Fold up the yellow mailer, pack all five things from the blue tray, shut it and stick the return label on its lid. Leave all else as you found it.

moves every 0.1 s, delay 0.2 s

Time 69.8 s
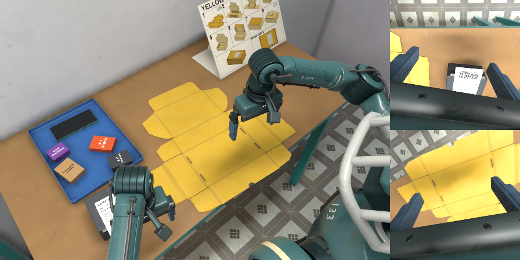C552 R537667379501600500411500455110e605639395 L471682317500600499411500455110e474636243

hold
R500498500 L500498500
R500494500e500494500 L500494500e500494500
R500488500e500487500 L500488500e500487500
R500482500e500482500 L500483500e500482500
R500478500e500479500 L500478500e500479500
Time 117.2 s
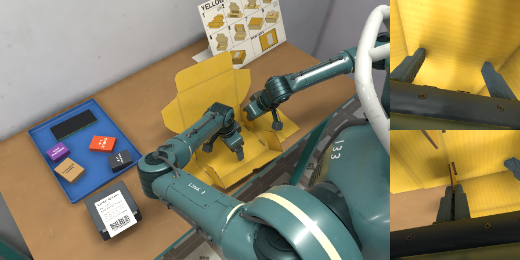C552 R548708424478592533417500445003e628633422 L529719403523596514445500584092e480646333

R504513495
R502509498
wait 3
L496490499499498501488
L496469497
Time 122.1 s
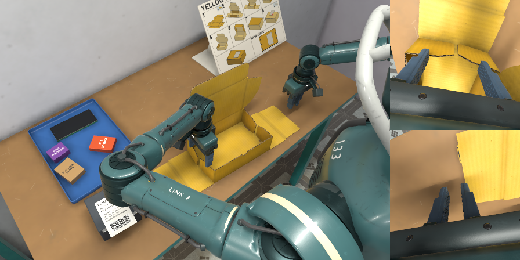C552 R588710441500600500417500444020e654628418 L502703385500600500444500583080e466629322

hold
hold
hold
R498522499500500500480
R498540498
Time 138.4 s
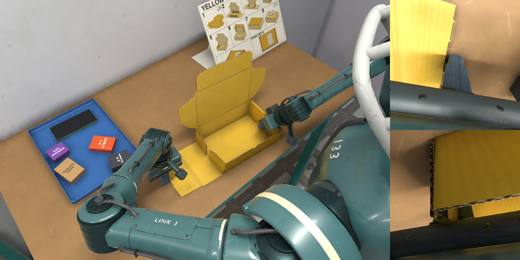C552 R560719425472586542416500445009e637633421 L474720370500600499417500444000e459636303

hold
L506502504
L503498502
L504493503
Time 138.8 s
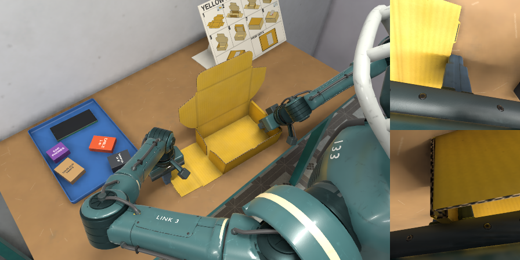C552 R560718425472586542416500445009e637633421 L476720371499600499417499444000e460636305

L505487504
L506484504
L507483505
L507486505
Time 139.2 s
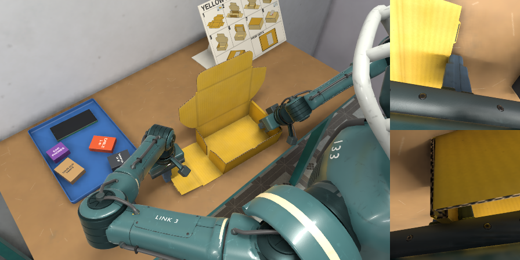C552 R560718425472586543416500445009e638633421 L476716372499600499417499444000e459635304

L500496500
L493508495
L492518494
L496522497
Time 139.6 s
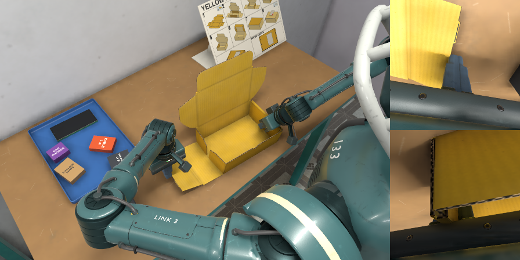C552 R560719425472586542416500445009e638633421 L476713372500600500417500444000e459633304

L502514502
L507502506
L508487506
L509477507501500499500e498488503
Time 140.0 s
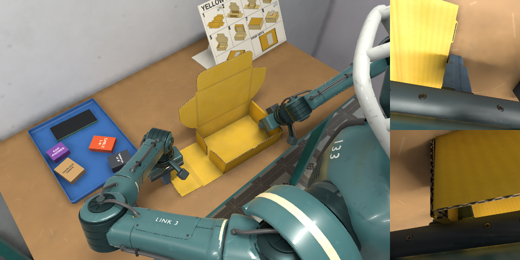C552 R560719425472586542416500445009e638633421 L476720371500600500417500444000e459637303

L512477509504500494500
L513484509507500489500
L513490508510500485500
L513494508511500483500
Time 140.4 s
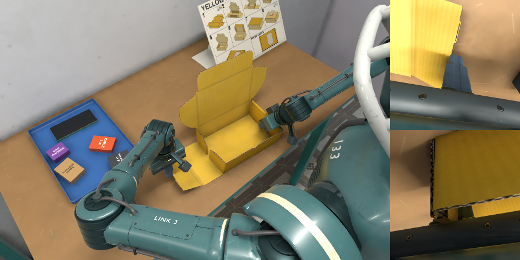C552 R560719426472586542416500445009e638633421 L478711373504600503417505444000e459633303

L513497508511500483500
L514499508511500483500
L515501509511500483500
L515503509511500483500
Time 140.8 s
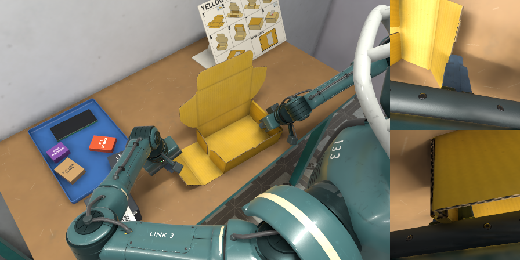C552 R561719426473587542416500446009e638633421 L481708375527595518422533447000e457635295

L513502509511500484500
L510501507510500485500
L508510506507500489500
L508519505504500494500
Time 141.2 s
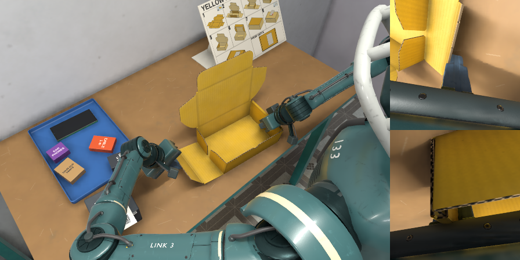C552 R561719426473586542416500445009e638633421 L487708379549581533433559455000e458640290

L507523504e505511506
L505522503
L502512502
L502500502
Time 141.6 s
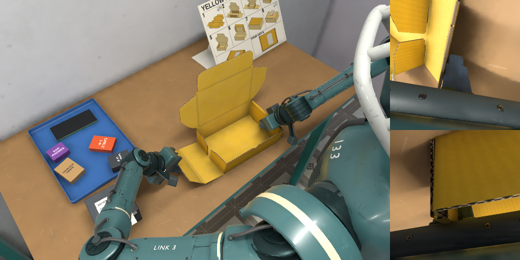C552 R560719426472586542416500445009e638633421 L490716381556574537438567458000e460647290

L503488503498500503500
L505480505496500506500
L508477507
L510479508
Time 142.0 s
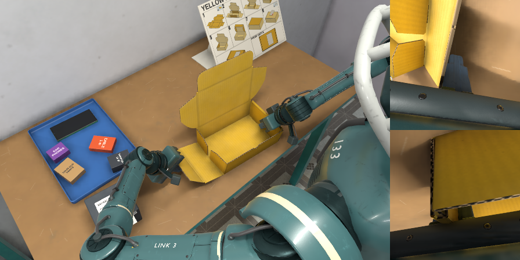C552 R560719426472586542417500445009e638633421 L491714381553577535436564457000e460647291

L507489505499500500500
hold
L500500501
hold
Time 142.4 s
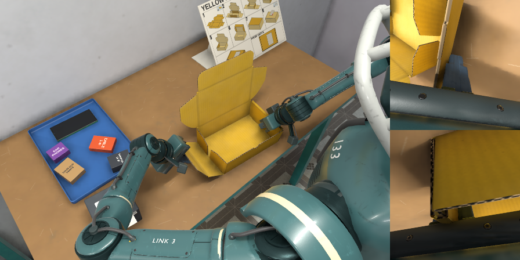C552 R560719426472586542417500445009e638633421 L494707384551579534434561456000e459642293

L500500501500500500540
L500501501500500500540
L500501501500500500540
L501501501500500500533
R499506501 L501501501
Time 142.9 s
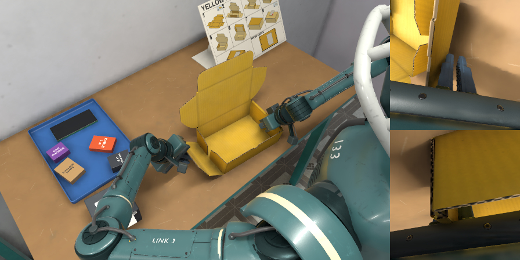C552 R560719426472586542417500445009e638633421 L494707384551579534434561456012e459642294

hold
hold
hold
L501500501
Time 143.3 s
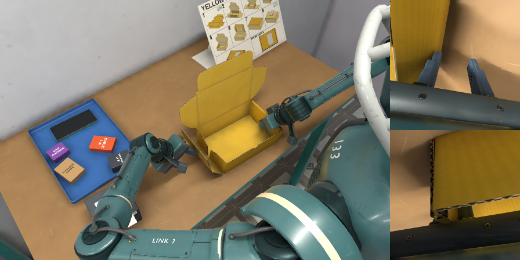C552 R560719426472586542416500445009e638633421 L494707384551579534434561456045e459642293

L503491501499500501500
L506482502498500502500
L511479505498500503500e497486508
L515481510498500503500
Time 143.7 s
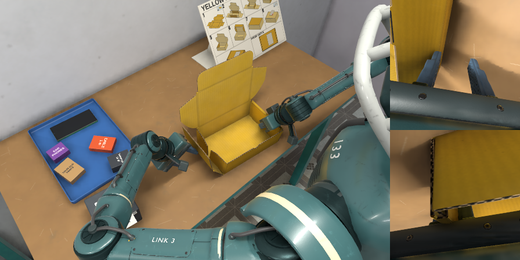C552 R560719426472586542417500445009e638633421 L495704384550580533434560455045e459641294

L518486514497500504500
L520491514496500506500
L521497514495500507500
L521503514495500507500
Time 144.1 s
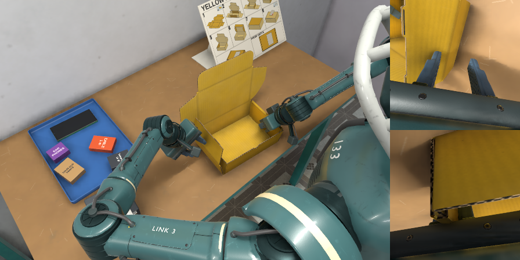C552 R560719426472586542417500445009e638633421 L502697388544585530430553453045e458636299

L517510512495500507500
L513516509494501508500
L509519505494501510500
L505520502495500513500e511496523
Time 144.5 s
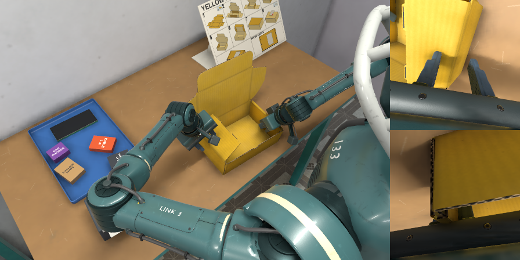C552 R560719426472586542417500444009e638633421 L510699393534591523425541449045e462634312

L504518501496499515500e512494523
L503515501497499517500e513494523
L502514500499499518500
L501512499502499518500
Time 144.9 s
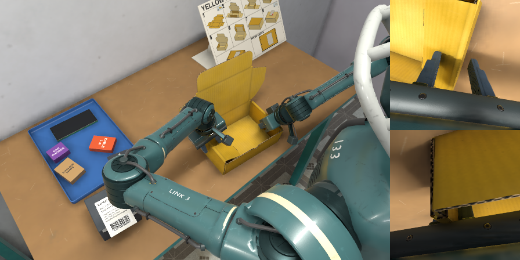C552 R560719426472586542417500445009e638633421 L512705395514598517419521446045e467633322

L500512499506499516500
L498511499508499515500
L497511499511499514500
L497511500513500511500
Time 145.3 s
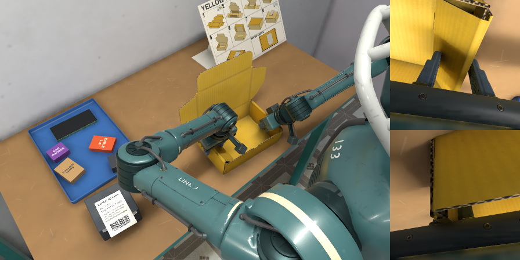C552 R560719426472586542417500445009e638633421 L512710395488597523417503445045e471632329

L495510499512500509500e500506498
L494508499511500507500
L496505500506500504500
hold
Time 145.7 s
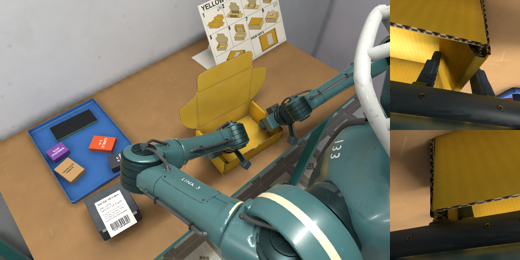C552 R560719426472586542417500445009e638633421 L511713395472587541417500444045e473634330

hold
L499504500500500500463
L499507500
hold
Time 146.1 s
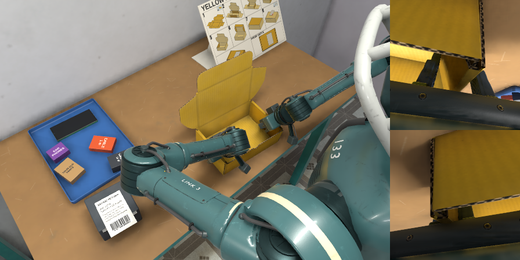C552 R560719426472586542417500445009e638633421 L510714395471585544417500444045e473636329

hold
hold
hold
hold
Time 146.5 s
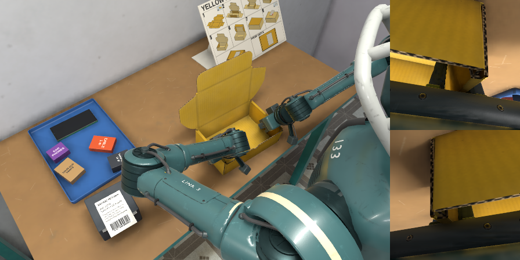C552 R560719425472586542417500444009e638633421 L510715395471585544417501444020e473637329

L503503502
hold
L503503502500501500497
hold
hold
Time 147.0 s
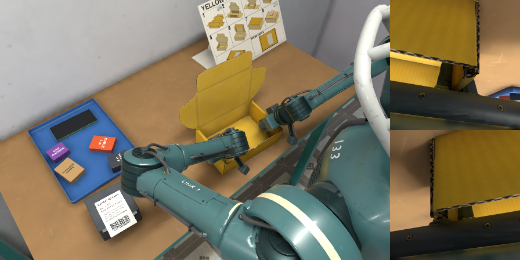C552 R560719425472587542417500445009e638633421 L509715394469585543418499443009e473636329

L503506502
L502510501501502499500
L502514501501502499504
L501517500
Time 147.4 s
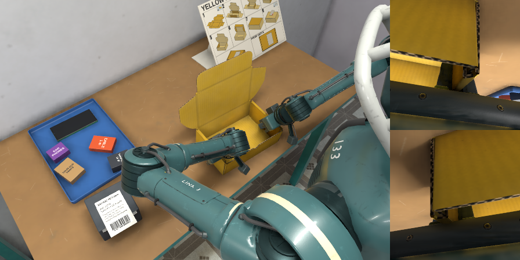C552 R560719425472587542417500445009e638633421 L509715394469585543418499443009e473636330

L499516501501501500496
L498518500
hold
hold
